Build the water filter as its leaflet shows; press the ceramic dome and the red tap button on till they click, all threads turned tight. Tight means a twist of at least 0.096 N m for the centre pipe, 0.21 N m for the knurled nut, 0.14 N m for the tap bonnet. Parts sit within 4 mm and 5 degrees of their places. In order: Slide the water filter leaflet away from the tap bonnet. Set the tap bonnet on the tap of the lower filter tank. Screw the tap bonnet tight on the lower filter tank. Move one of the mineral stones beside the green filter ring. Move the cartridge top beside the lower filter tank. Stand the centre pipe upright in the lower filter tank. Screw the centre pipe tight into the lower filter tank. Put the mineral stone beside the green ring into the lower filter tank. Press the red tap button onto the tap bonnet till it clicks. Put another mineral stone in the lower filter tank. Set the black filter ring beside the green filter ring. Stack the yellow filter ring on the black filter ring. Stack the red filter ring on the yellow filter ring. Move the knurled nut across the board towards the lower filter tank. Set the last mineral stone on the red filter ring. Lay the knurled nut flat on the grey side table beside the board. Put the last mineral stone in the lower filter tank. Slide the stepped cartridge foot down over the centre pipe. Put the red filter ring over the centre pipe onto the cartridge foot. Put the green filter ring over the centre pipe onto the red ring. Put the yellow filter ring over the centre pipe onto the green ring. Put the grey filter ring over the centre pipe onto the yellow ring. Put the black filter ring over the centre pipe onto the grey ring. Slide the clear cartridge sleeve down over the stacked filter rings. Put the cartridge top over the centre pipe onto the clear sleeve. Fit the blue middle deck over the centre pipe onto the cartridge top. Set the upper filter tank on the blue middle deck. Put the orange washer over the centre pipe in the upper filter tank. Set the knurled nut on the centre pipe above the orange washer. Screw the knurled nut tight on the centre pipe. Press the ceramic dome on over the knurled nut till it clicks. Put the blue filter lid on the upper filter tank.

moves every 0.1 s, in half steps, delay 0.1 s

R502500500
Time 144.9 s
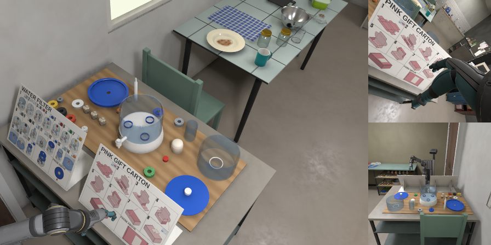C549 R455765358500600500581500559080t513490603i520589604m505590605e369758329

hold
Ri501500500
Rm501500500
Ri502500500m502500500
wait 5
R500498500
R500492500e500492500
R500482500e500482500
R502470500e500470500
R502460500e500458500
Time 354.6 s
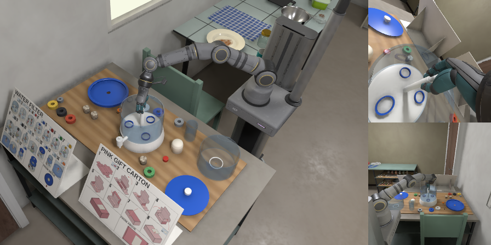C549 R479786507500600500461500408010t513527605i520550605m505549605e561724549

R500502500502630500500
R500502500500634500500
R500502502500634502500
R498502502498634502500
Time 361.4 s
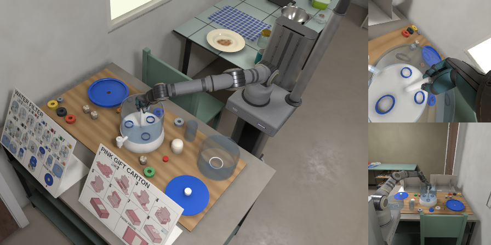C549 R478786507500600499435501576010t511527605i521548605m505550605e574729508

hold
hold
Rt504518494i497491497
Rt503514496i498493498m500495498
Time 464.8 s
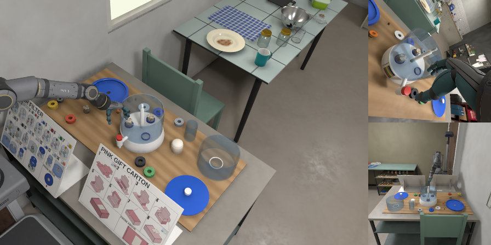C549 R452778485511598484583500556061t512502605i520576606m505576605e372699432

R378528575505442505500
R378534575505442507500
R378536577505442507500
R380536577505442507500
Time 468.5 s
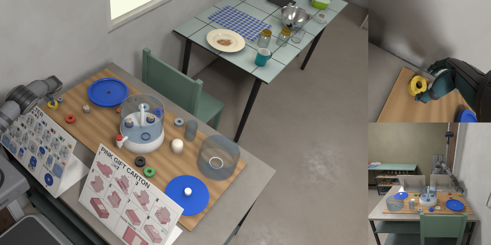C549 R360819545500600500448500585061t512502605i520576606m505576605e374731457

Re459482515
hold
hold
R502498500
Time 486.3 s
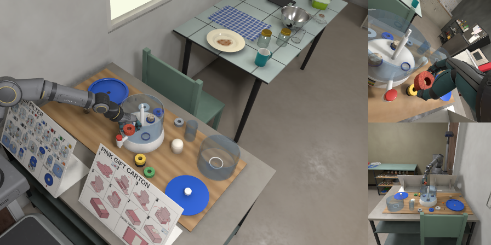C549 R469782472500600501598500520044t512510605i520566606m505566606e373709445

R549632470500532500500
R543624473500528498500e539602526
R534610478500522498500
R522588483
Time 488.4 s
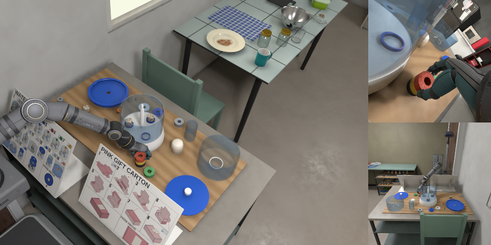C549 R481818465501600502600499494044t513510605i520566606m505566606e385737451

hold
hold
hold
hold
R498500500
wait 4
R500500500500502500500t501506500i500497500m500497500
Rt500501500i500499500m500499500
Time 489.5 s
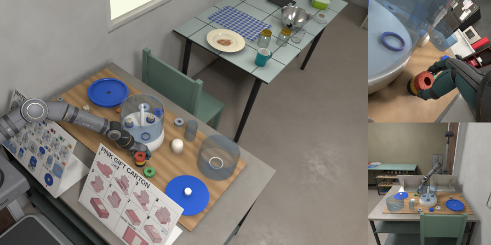C549 R480818465501600502600499494044t513510605i520566606m505566606e385736451

R500500500500504500500t500499500i500501500m500501500
R500496500500502500500t500498500i500502500m500502500
R500480500500500500500t500498500i500503500m500503500
R500456500500496500500t500497500i500503500m500503500
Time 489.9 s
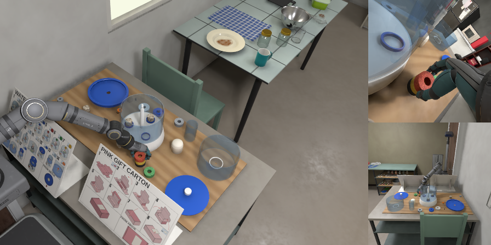C549 R480818465501600502600499493048t513507605i521568606m505568606e384737451

R493424505500492500500t500495500i500507500m500507500
R481400512500488500500t500497500
R469382524500484502500t500499500m500503500
R459370531500480502500i499501499m500501499
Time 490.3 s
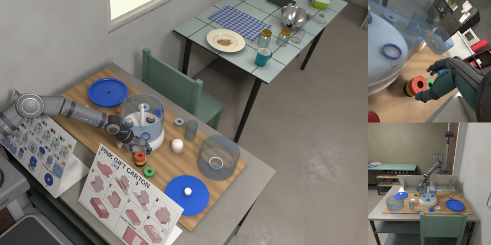C549 R479807466501600502600499497058t513504605i521575606m505575606e383730451

R454366536500476502500
R446366541500474500500
R433386550498466500500e439422481
R417410564498458500500e437428479
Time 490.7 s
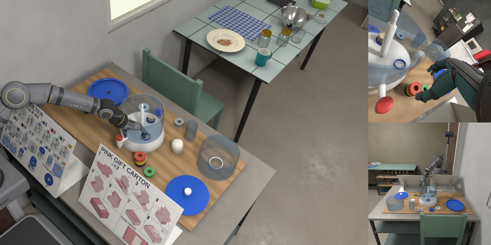C549 R472786472501600502600499510058t512504605i520575605m505575605e375716448

R400446578498450500500e441436477
R389472586500444500500e448442472
R384494590500442502500
R382508591500440502500
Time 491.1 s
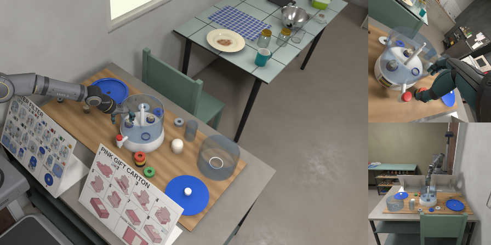C549 R457778484501600502594499535058t512504605i520575605m505575605e366705445

R384524590500442502500
R388538588500442500500
R390548588500444500500
R390552588500444500500
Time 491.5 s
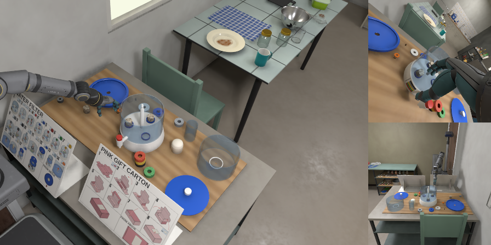C549 R439782498500600501578499563058t512504605i520575605m505575605e362700441

R389556586500444500500
R389556586500444500500
R391558585500444500500
R391556585500444500500
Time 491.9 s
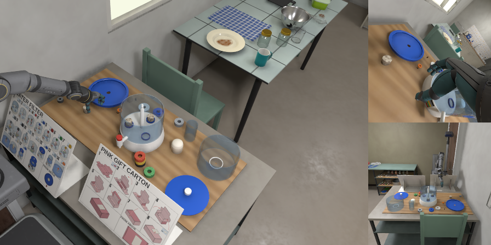C549 R422790512500600500556500583058t512504605i520575605m505575605e363700441

R389556586500444502500
R391556585500444502500
R391556585500444502500
R391556585502444500500
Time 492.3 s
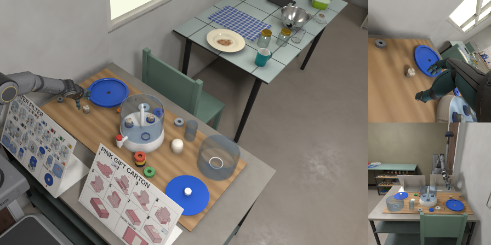C549 R405799526500600500528500596058t512504605i520575605m505575605e367705445

R389556586502444500500e504562550
R389556586502444500500
R389556586500444500500
R391556583500446500500
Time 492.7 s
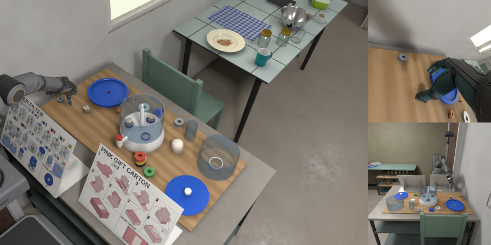C549 R388808539500600500498500600058t512504605i520575605m505575605e368715452

R400552576500450500500
R413546567502456500500
R432536552502464500500
R448526538502474500500
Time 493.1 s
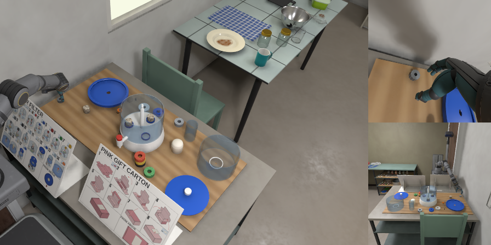C549 R372816551500600499472501596058t512504605i520575605m505575605e365728461

R469516524
R485506512500492500500
hold
hold
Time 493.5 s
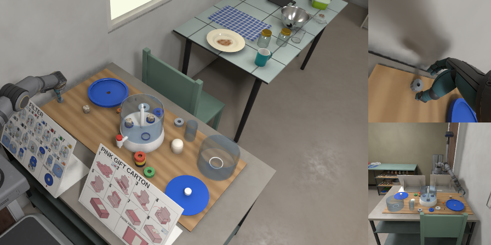C549 R367819555500600500463501593058t512504605i520575605m505575605e363736464

hold
R502500498
hold
hold
hold
R502498498
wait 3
R502508500t500502500i500496500m500497500
R502520500t500504500i500494500m500495500
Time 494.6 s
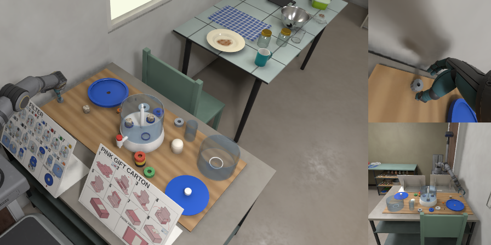C549 R367819555500600500463501593058t512504605i520575605m505575605e363736465

R502532500502502502500i500494500m500495500
R502538500t500504500i500496500m500495500
R502540500t500504500
R502540498t500504500
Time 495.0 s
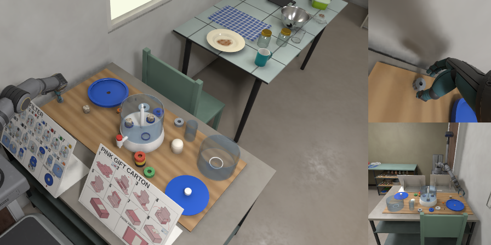C549 R367823556500600500464500593049t513508605i520569605m505570605e364739465

R502530498t500502500i500498500m500499500
Rt500506499i500495500m500496499
Rt500501500i500499500m500499500
Ri500501500
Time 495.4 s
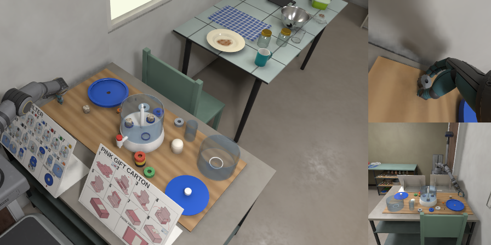C549 R367828555500600500464500593042t513512605i520566605m505567605e364743465

hold
hold
Rt500503500i500497500m500498500
Rt500505500i500495500m500495500
Rt500505500
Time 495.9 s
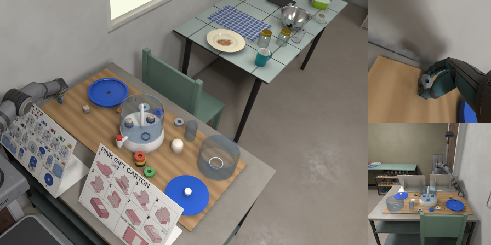C549 R368829555500600500464499593040t513513605i520565605m505566605e364744465

Rt500505500i500496500m500495500
Rt500505500i500496500m500495500
Rt500505500i500496500m500495500
Rt500505500i500496500m500495500
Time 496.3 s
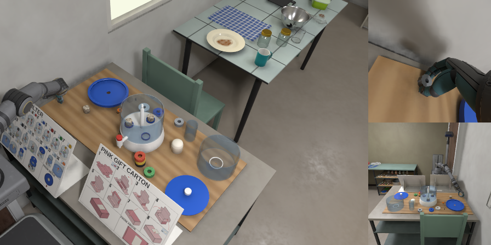C549 R368829555500600500464499593029t513518605i520561605m505560605e364744465

Rt500502499i501500500m500499500
Rt500506498i500499499m500499499
Rt501510497i499497499m500497498
Rt501511497i499495499m500495498
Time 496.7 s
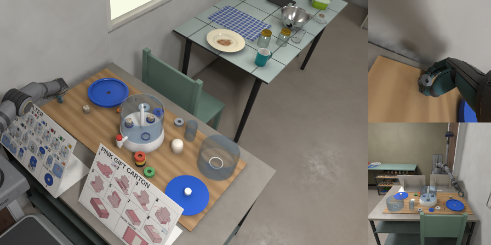C549 R368829555500600500464499593027t513520604i520560605m505559605e364744465

Rt501510498
hold
Rt500509498
hold
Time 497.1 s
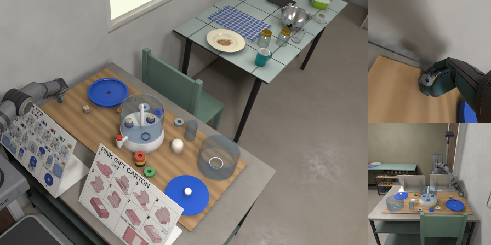C549 R368829555500600500464499593025t513521604i520560605m505558605e364744465

hold
R502478498
R509456495500504500500
R532434484500520500500
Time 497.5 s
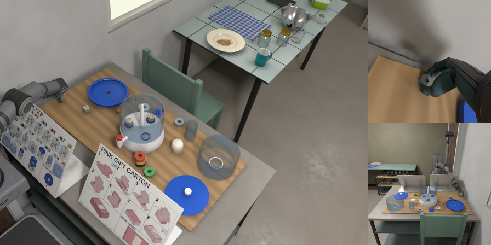C549 R368828555500600500464499593025t513521604i520559605m505558605e364743465

R557424469500536500500
R583416454500552500500
R600414444500564500500
R608412441500570500500
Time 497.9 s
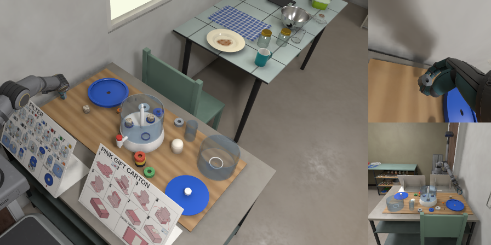C549 R376816551500600501482499598025t513521604i520559605m505558605e365731462

R614412438500572500500
R614410438500572500500
R614410438500572500500
R612410440500572500500
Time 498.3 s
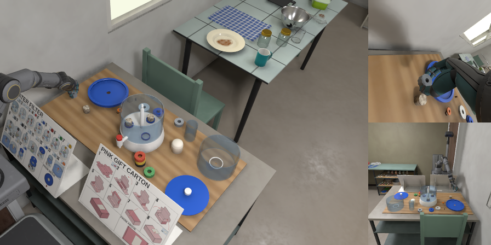C549 R391804543500600501515499599025t513521604i520559605m505558605e363715456

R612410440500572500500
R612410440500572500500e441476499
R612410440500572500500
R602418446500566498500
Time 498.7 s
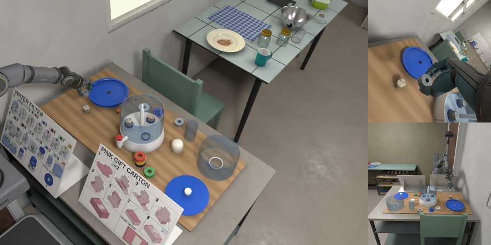C549 R410789532500600501556499583025t513521604i520559605m505558605e355708453

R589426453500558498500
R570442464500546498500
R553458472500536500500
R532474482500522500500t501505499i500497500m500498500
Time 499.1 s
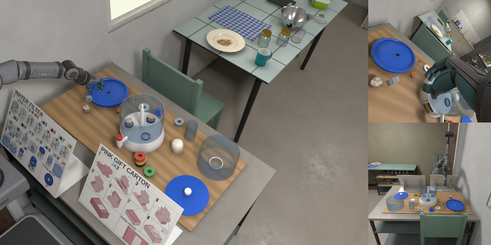C549 R424778525500600501578499562014t513528602i519555604m505554604e350708454

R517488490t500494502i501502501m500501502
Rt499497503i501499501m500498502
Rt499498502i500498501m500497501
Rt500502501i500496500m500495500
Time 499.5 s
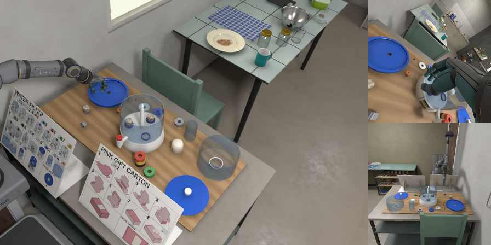C549 R427776523501600501582499557015t513526604i520555605m505553605e350709455

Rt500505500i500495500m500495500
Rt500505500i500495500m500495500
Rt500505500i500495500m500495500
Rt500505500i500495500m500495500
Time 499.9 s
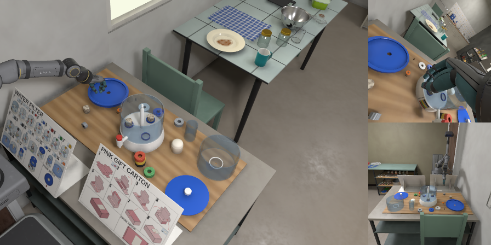C549 R427776523501600501582499557005t513531605i520549605m505547605e350709455

Rt500505500i500494500m500495500
Rt500504500i500494500
R498500502t500501500i500499500m500502500
R491500507498500502500t500491501i501509501m500511501
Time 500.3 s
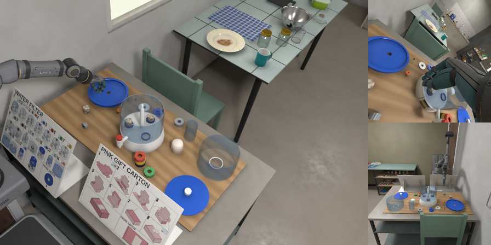C549 R427776523501600501582499557000t513535605i520543606m505543606e350709455

R478516517496502504500t500480500i501520501m501521500
R465548528497502506500t500477499i501521499m500522499
R452582538495504507500i499516499
R445610545493504509500
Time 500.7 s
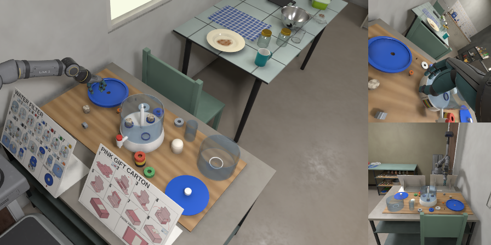C549 R423780526498600500583501556034t513516605i521562606m506564606e349711457

R439624547493504509500
R437628548493504511500
R439624547493504511500
R443614543495504509500
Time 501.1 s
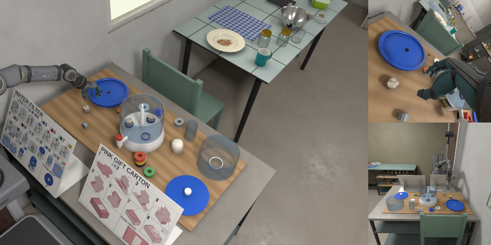C549 R414798533493600496584508554045t513511604i520568606m505568605e347721463

R454596536495504507500
R463574527497502506500
R476552519
R485530510
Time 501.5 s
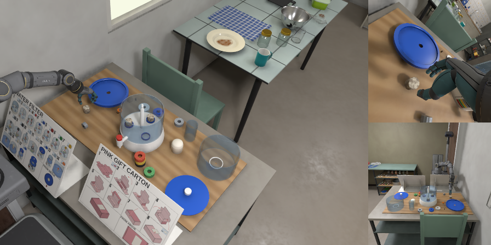C549 R406813539489599493584513552045t513510604i520568606m505568605e347733468

hold
hold
hold
hold
hold
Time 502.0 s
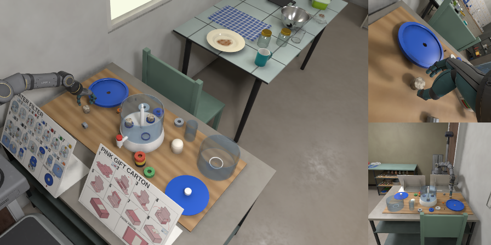C549 R405816540488599493584514552045t513510604i520568606m505568605e347736468

hold
Re518488496
Re529480493
Re537476490
R502498500500500500500e535480490
R502496500e537480488
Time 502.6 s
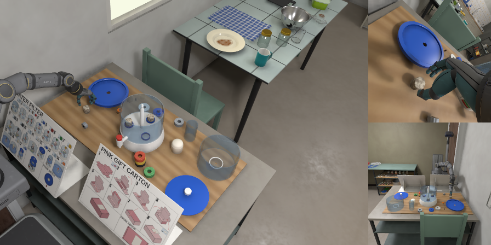C549 R405816540488599493584514552045t513510604i520568606m505568605e350734467

Re531486490
hold
hold
hold
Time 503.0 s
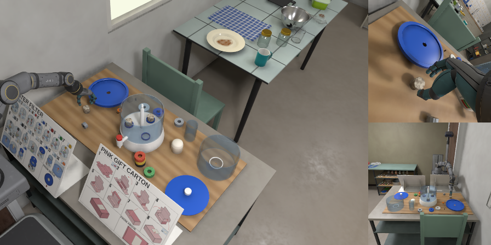C549 R405816540488599493584514552045t513510604i520568606m505568605e355731466

hold
hold
R502510500
R502520500
R502532500
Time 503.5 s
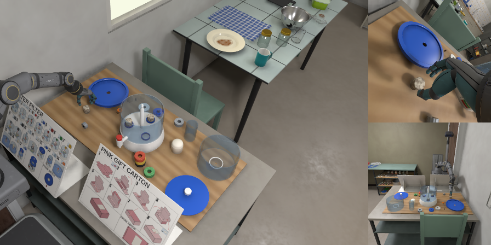C549 R405816540488599493584514552045t513510604i520568606m505568605e355731466

R500538498
R500542498
R500540498
R502530500
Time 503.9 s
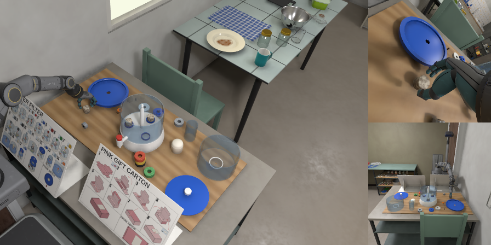C549 R405822540488599493584514552045t513510604i520568606m505568605e356735467

hold
hold
hold
hold
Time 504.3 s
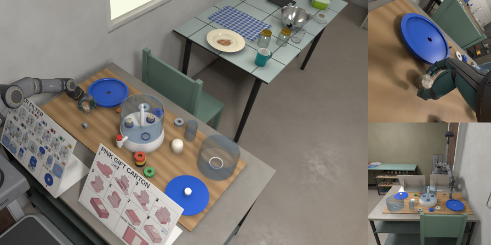C549 R405825540488599493584514552045t513510604i520568606m505568605e356738467

Rt500504500i500497499m500498500
Rt500506500i500494499m500495500
Ri500495500
Rt500505500i500496500m500495500
Rt500504500i500496500m500495500
Ri500495500
